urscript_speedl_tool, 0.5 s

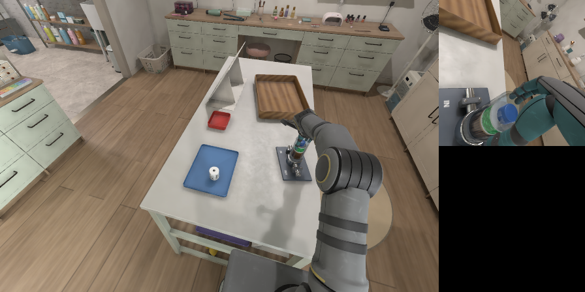R 357 608 564, -3 100 -1, 79 3 61, 65, tips 13 0 105, 17 78 106, 3 78 105. Base. Head 16 48. Camera 1554, 0 74 67, 100 0 0

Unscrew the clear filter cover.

speedl(in_tool([0.000, 0.001, 0.000, -0.01, -0.01, 0.76]), a=5)
rq_move(122)
set_thumb([0.002, 0.038, 0.000])
set_index([0.000, -0.021, 0.002])
set_middle([0.000, -0.012, 0.000])
set_base([0.000, 0.000, 0.000])
set_head([0.00, 0.00])
